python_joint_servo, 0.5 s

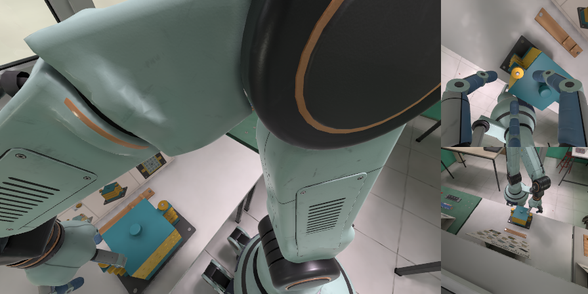R joints -46 0 114 -9 59 135, 260 266 196, 0 0 -100, 10 -99 0, 69, tips 0 -41 146, 37 22 145, -37 21 145. Torso joints 186. Base. Camera 26 150 631, 41 -50 -77, -77 -63 0
arm.servo_j([-0.811, -0.006, 1.998, -0.157, 1.024, 2.353])
arm.gripper.move(0.069)
arm.move_thumb(0.000, -0.041, 0.146)
arm.move_index(0.037, 0.022, 0.145)
arm.move_middle(-0.037, 0.021, 0.145)
torso.move(0.186)
base.move(0.000, 0.000, 0.000)

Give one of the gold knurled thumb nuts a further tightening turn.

arm.servo_j([-0.871, -0.087, 1.936, -0.152, 1.177, 2.390])
arm.gripper.move(0.070)
arm.move_thumb(0.000, -0.043, 0.145)
arm.move_index(0.038, 0.022, 0.146)
